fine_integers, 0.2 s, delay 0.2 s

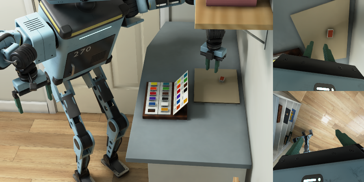R 420 -426 278, 0 0 -100, 0 -100 0, 110. L 490 428 86, -1 -1 -100, 94 33 -1, 34. Base. Camera 1687 -821 1286, -66 44 -61, 59 81 -5
41986,-42595,27777,-31415,-1,-18,11000,49048,42806,8569,-18144,-25585,189,3395,0,0,0

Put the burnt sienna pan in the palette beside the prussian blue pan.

41983,-42612,27752,-31415,0,-9,11000,51704,47020,5110,-14749,-27658,34,3395,-10,7,2
